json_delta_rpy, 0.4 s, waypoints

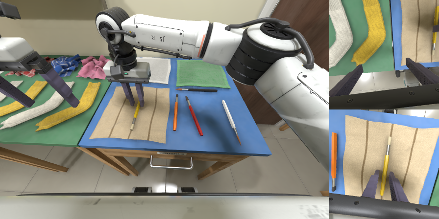R 451 112 837, 0 0 -100, 9 100 0, 29. L 370 340 929, 0 0 -100, 0 -100 0, 128. Base. Head 0 52. Camera 145 0 1178, 62 0 -78, 0 -100 0

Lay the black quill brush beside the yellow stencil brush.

{"right": {"position": {"x": 12.4, "y": -33.2, "z": 26.4}, "rotation": {"roll": 0.0, "pitch": -0.1, "yaw": -15.5}}, "left": {"position": {"x": 0.1, "y": 0.0, "z": -0.1}}, "head": {"pan": 0.1, "tilt": 0.0}}
